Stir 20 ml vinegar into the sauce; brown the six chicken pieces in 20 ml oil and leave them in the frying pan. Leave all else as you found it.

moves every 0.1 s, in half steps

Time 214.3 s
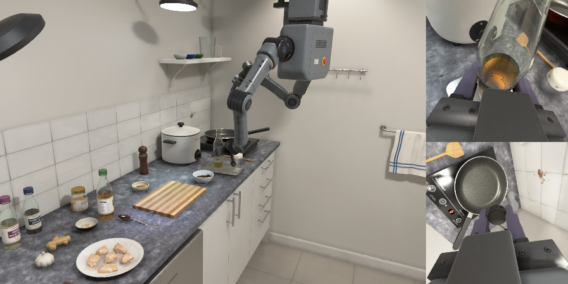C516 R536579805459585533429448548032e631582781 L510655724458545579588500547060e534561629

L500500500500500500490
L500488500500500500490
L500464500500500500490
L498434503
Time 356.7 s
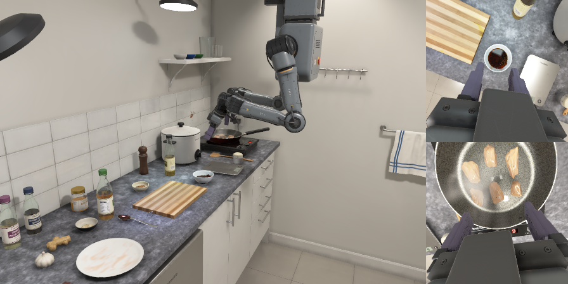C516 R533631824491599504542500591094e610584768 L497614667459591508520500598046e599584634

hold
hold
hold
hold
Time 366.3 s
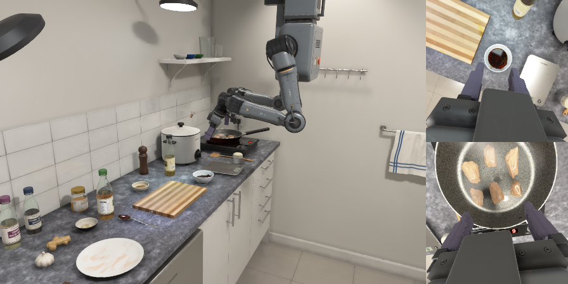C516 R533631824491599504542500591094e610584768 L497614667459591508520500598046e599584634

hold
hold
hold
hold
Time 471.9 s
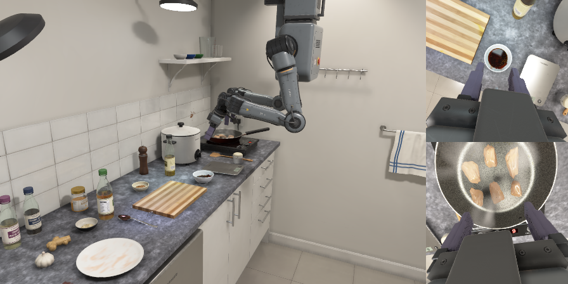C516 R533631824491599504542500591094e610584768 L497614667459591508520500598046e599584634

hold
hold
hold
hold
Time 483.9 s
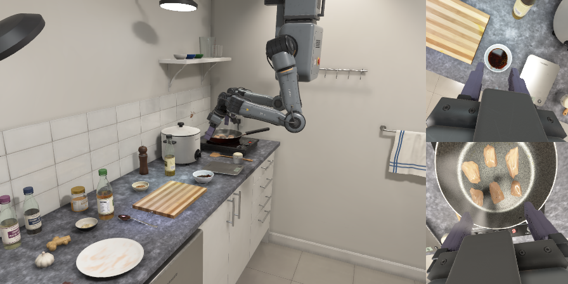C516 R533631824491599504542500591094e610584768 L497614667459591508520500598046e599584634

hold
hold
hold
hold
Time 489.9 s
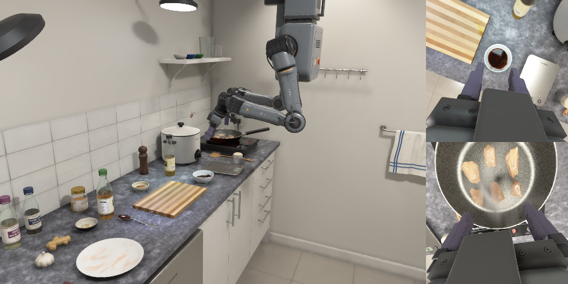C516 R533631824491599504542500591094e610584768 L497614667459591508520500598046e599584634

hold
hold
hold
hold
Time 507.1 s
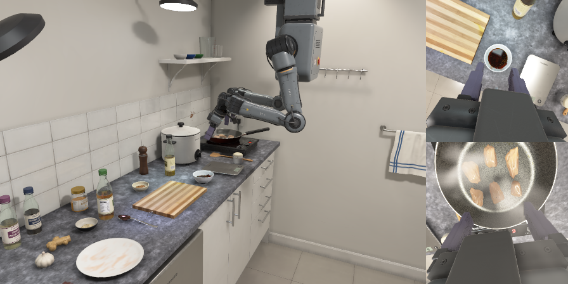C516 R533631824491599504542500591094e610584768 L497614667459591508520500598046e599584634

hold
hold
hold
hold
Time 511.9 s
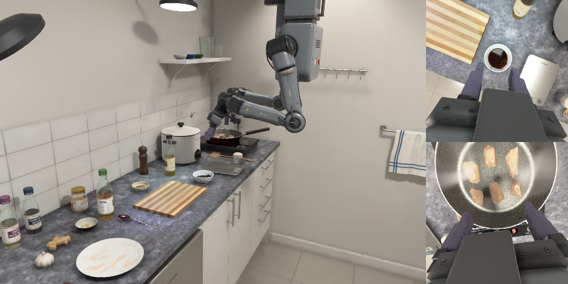C516 R533631824491599504542500591094e610584768 L497614667459591508520500598046e599584634

hold
hold
hold
hold
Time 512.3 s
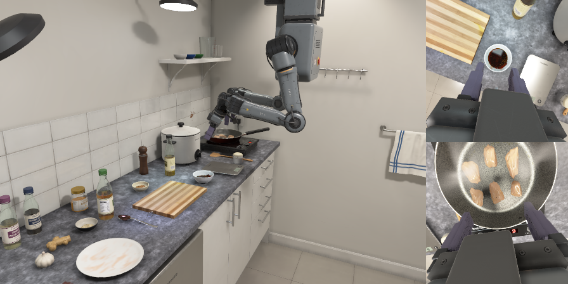C516 R533631824491599504542500591094e610584768 L497614667459591508520500598046e599584634

hold
hold
hold
hold
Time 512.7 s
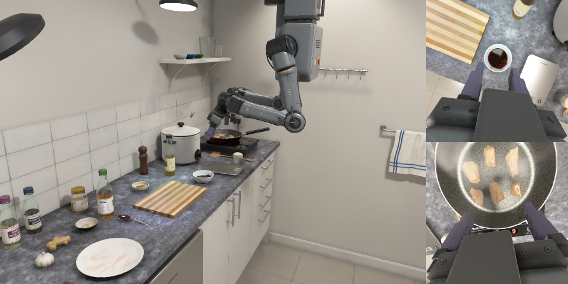C516 R533631824491599504542500591094e610584768 L497614667459591508520500598046e599584634

hold
hold
hold
hold
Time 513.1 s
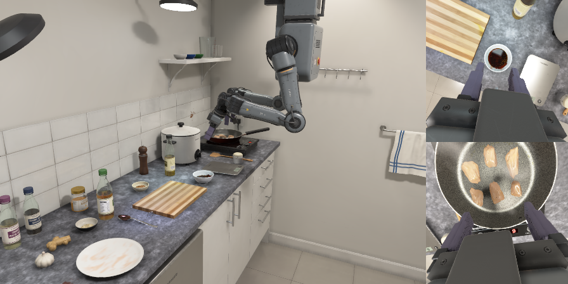C516 R533631824491599504542500591094e610584768 L497614667459591508520500598046e599584634

hold
hold
hold
hold
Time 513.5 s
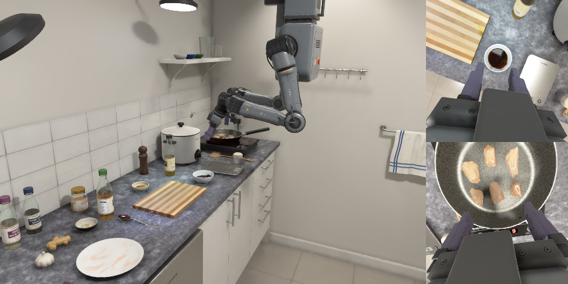C516 R533631824491599504542500591094e610584768 L497614667459591508520500598046e599584634

hold
hold
hold
hold
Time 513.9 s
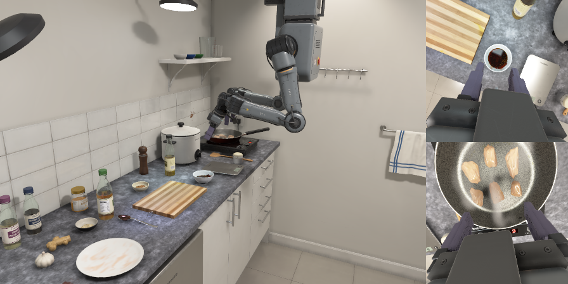C516 R533631824491599504542500591094e610584768 L497614667459591508520500598046e599584634

hold
hold
hold
hold
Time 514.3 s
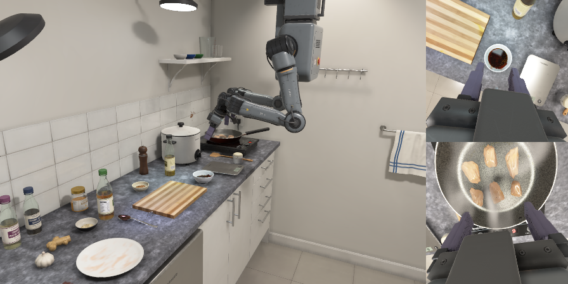C516 R533631824491599504542500591094e610584768 L497614667459591508520500598046e599584634

hold
hold
hold
hold
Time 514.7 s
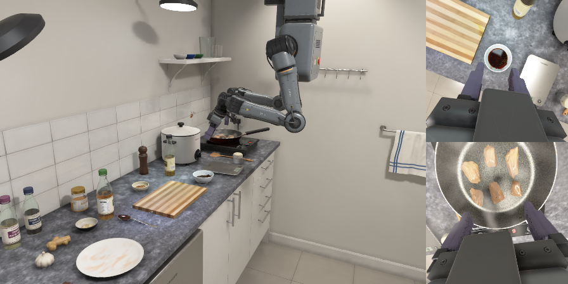C516 R533631824491599504542500591094e610584768 L497614667459591508520500598046e599584634

hold
hold
hold
hold
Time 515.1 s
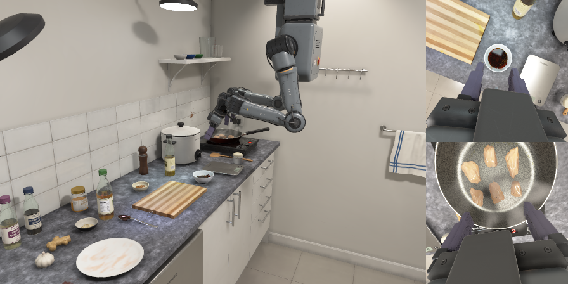C516 R533631824491599504542500591094e610584768 L497614667459591508520500598046e599584634

hold
hold
hold
hold
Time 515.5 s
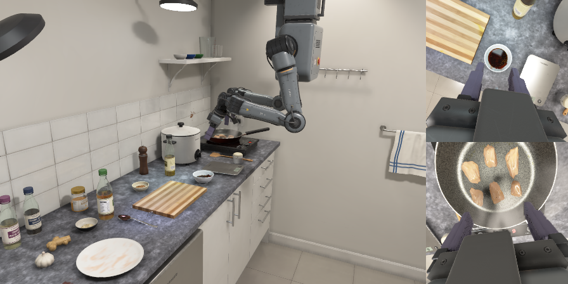C516 R533631824491599504542500591094e610584768 L497614667459591508520500598046e599584634

hold
hold
hold
hold
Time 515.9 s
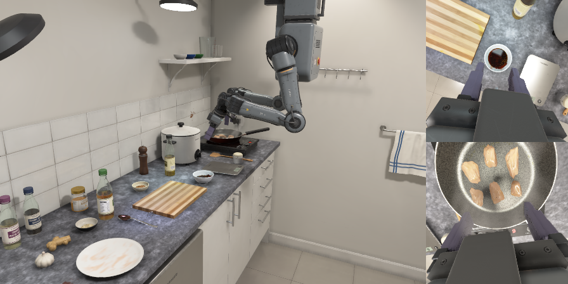C516 R533631824491599504542500591094e610584768 L497614667459591508520500598046e599584634

hold
hold
hold
hold
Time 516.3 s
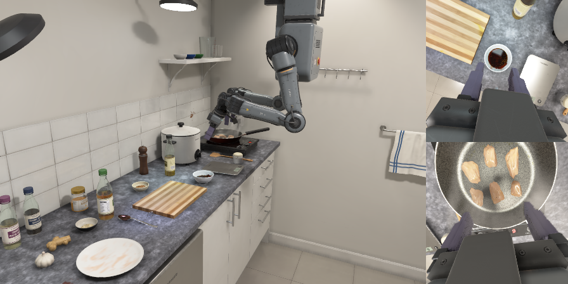C516 R533631824491599504542500591094e610584768 L497614667459591508520500598046e599584634

hold
hold
hold
hold
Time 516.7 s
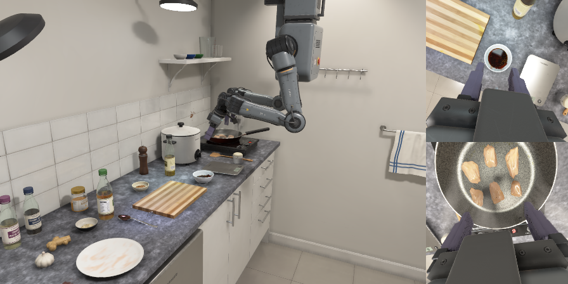C516 R533631824491599504542500591094e610584768 L497614667459591508520500598046e599584634

hold
hold
hold
hold
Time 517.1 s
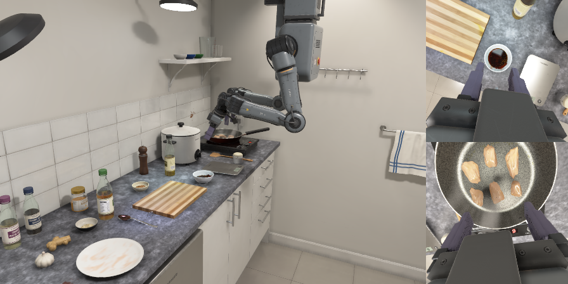C516 R533631824491599504542500591094e610584768 L497614667459591508520500598046e599584634

hold
hold
hold
hold
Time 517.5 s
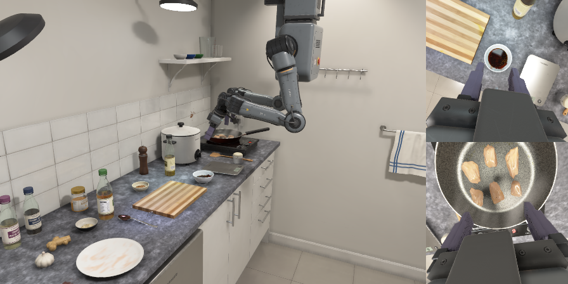C516 R533631824491599504542500591094e610584768 L497614667459591508520500598046e599584634

hold
hold
hold
hold
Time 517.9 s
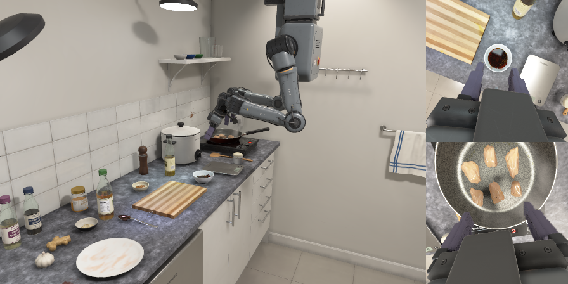C516 R533631824491599504542500591094e610584768 L497614667459591508520500598046e599584634

hold
hold
hold
hold
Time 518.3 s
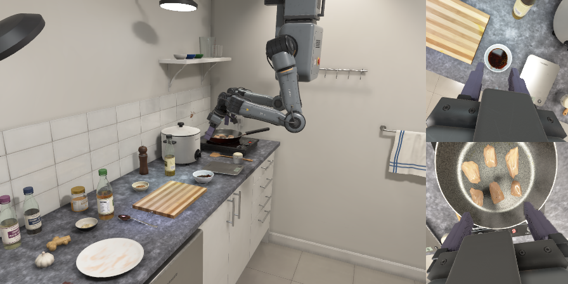C516 R533631824491599504542500591094e610584768 L497614667459591508520500598046e599584634

hold
hold
hold
hold
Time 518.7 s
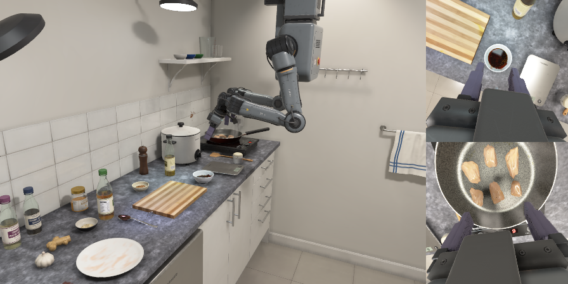C516 R533631824491599504542500591094e610584768 L497614667459591508520500598046e599584634

hold
hold
hold
hold
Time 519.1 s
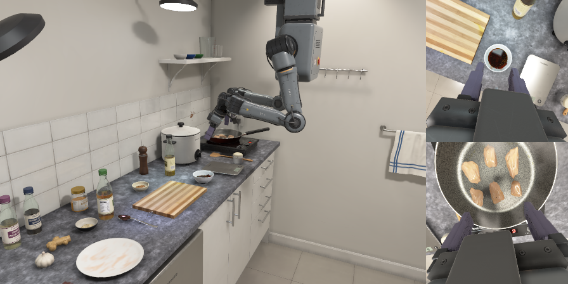C516 R533631824491599504542500591094e610584768 L497614667459591508520500598046e599584634

hold
hold
hold
hold
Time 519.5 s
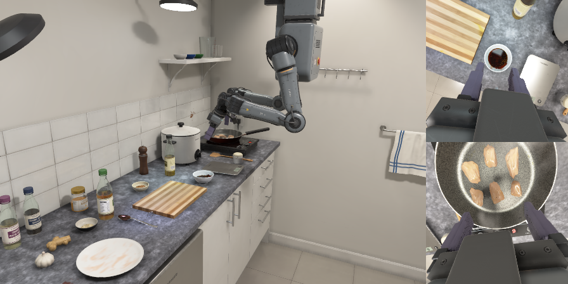C516 R533631824491599504542500591094e610584768 L497614667459591508520500598046e599584634

hold
hold
hold
hold
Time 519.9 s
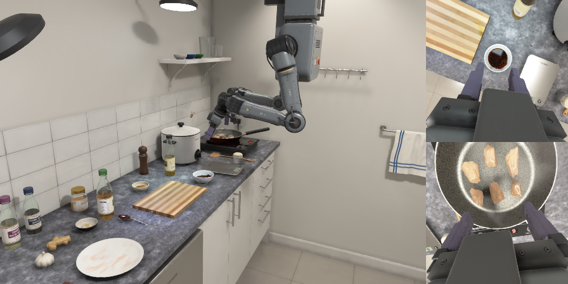C516 R533631824491599504542500591094e610584768 L497614667459591508520500598046e599584634

hold
hold
hold
hold
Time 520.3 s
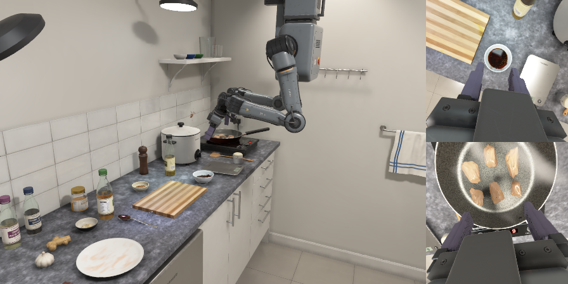C516 R533631824491599504542500591094e610584768 L497614667459591508520500598046e599584634

hold
hold
hold
hold
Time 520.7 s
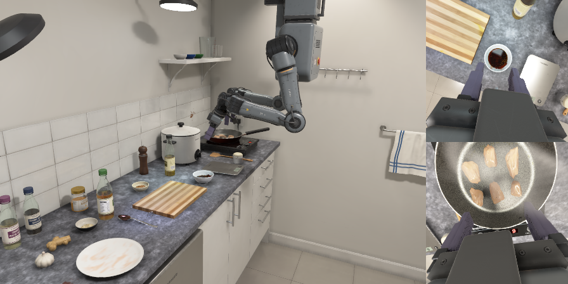C516 R533631824491599504542500591094e610584768 L497614667459591508520500598046e599584634

hold
hold
hold
hold
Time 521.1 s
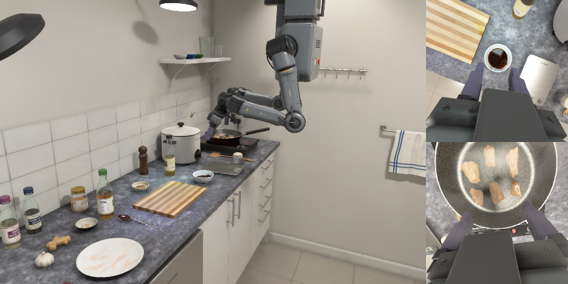C516 R533631824491599504542500591094e610584768 L497614667459591508520500598046e599584634

hold
hold
hold
hold
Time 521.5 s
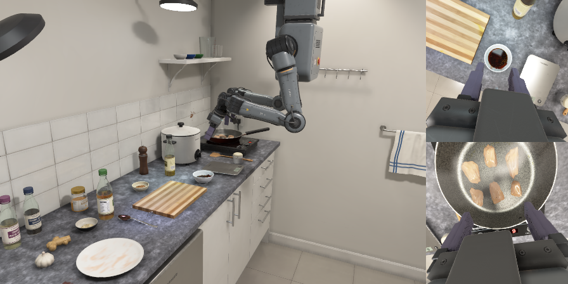C516 R533631824491599504542500591094e610584768 L497614667459591508520500598046e599584634

hold
hold
hold
hold
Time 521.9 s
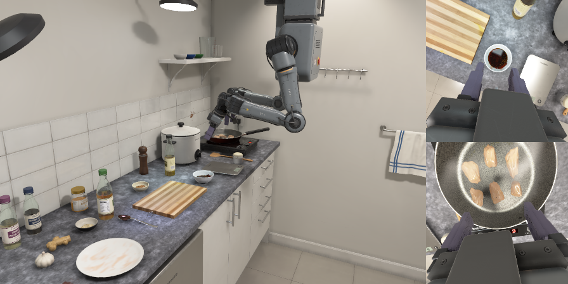C516 R533631824491599504542500591094e610584768 L497614667459591508520500598046e599584634

hold
hold
hold
hold
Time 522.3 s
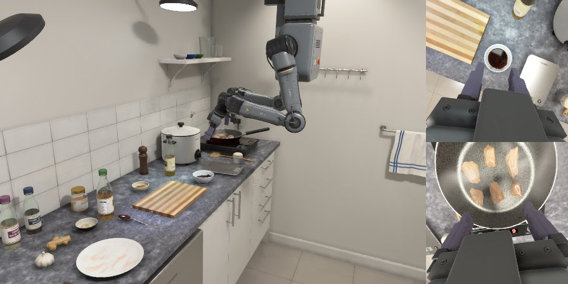C516 R533631824491599504542500591094e610584768 L497614667459591508520500598046e599584634

hold
hold
hold
hold
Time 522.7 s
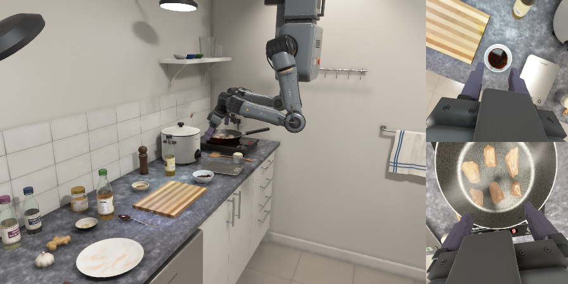C516 R533631824491599504542500591094e610584768 L497614667459591508520500598046e599584634

hold
hold
hold
hold
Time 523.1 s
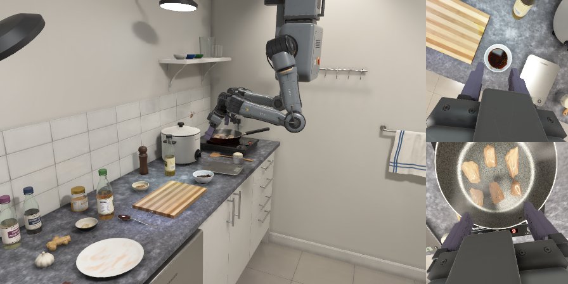C516 R533631824491599504542500591094e610584768 L497614667459591508520500598046e599584634

hold
hold
hold
hold
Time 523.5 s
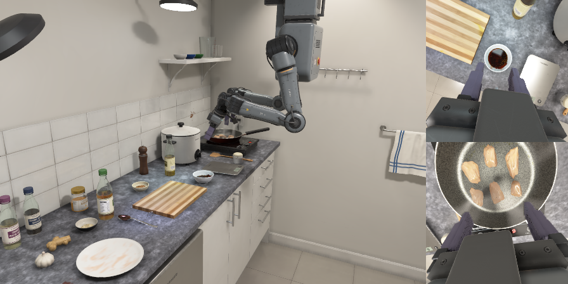C516 R533631824491599504542500591094e610584768 L497614667459591508520500598046e599584634

hold
hold
hold
hold
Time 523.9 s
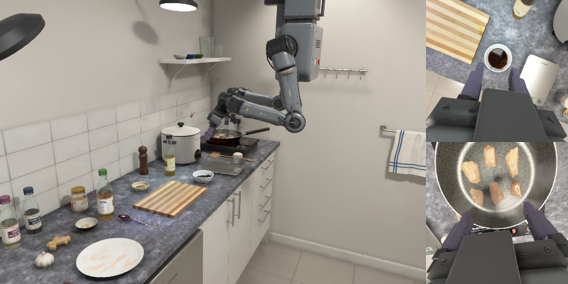C516 R533631824491599504542500591094e610584768 L497614667459591508520500598046e599584634

hold
hold
hold
hold
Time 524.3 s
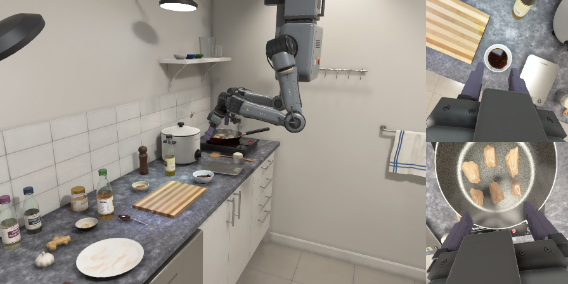C516 R533631824491599504542500591094e610584768 L497614667459591508520500598046e599584634

hold
hold
hold
hold
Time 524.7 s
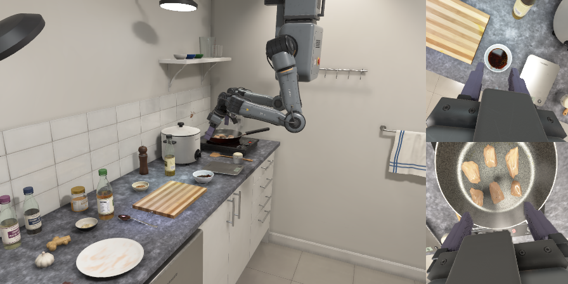C516 R533631824491599504542500591094e610584768 L497614667459591508520500598046e599584634

hold
hold
hold
hold
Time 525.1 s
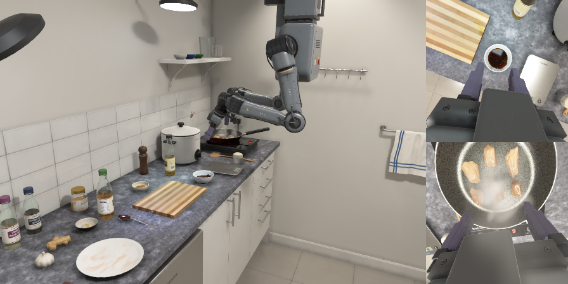C516 R533631824491599504542500591094e610584768 L497614667459591508520500598046e599584634

hold
hold
hold
hold
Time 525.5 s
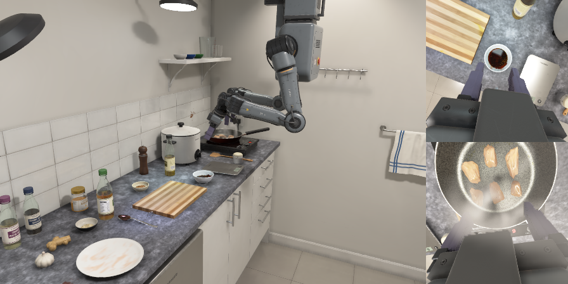C516 R533631824491599504542500591094e610584768 L497614667459591508520500598046e599584634

hold
hold
hold
hold
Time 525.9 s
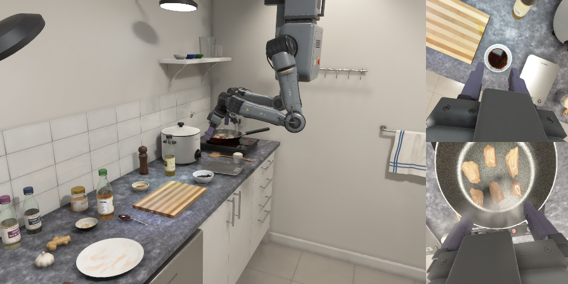C516 R533631824491599504542500591094e610584768 L497614667459591508520500598046e599584634

hold
hold
hold
hold
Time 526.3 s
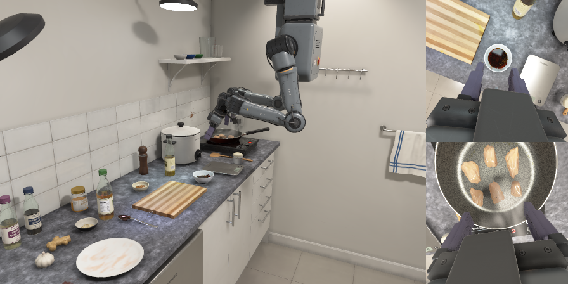C516 R533631824491599504542500591094e610584768 L497614667459591508520500598046e599584634

hold
hold
hold
hold
